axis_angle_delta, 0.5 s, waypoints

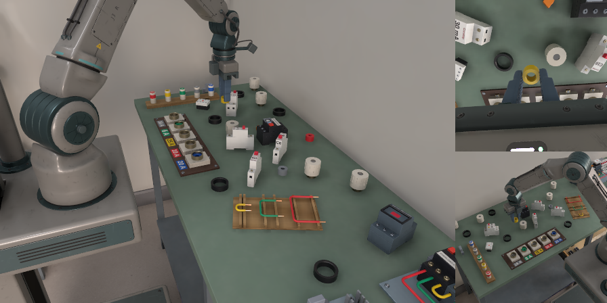R 512 293 921, 1 1 -100, 1 -100 -1, 25. Base. Camera 136 -729 1378, 30 80 -52, 94 -35 0

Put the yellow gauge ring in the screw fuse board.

position: -12.2 -2.3 -0.5; rotation: -0.29 0.96 -0.02 0.3; gripper: 0.0
